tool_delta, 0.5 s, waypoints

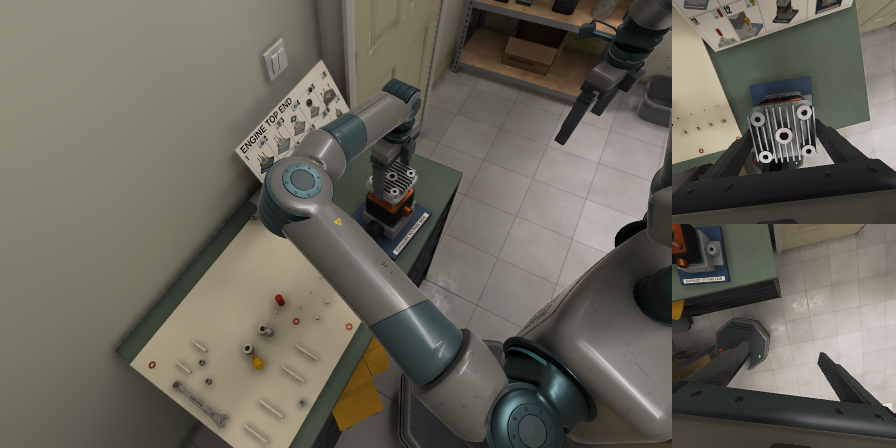R 525 661 648, 0 100 0, 79 0 62, 128. L 94 785 601, 0 100 0, 64 0 77, 104. Base. Camera 988, -6 86 52, 100 6 0

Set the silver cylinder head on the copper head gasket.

R500500500 L499500513500500500490 B500500500
